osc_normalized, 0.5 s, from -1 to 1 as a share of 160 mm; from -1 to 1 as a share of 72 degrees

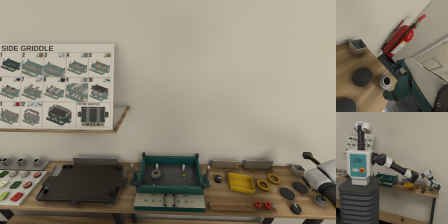R 308 -771 57, 0 1 -100, 0 -100 -1, 62, tips 15 8 124, 24 85 125, 6 85 125, -10 40 66, -21 39 60. Base. Head -13 28. Camera 86 -28 680, 85 -20 -49, -23 -97 0

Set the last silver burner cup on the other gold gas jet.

[-0.004, -0.002, -0.001, 0.000, 0.000, 0.000, -0.29, 0.000, 0.000, 0.000, 0.000, 0.000, 0.000, 0.000, 0.000, 0.000, 0.000, 0.000, 0.000, 0.000, 0.000, 0.000, 0.000, 0.000, 0.000, 0.000, 0.000]
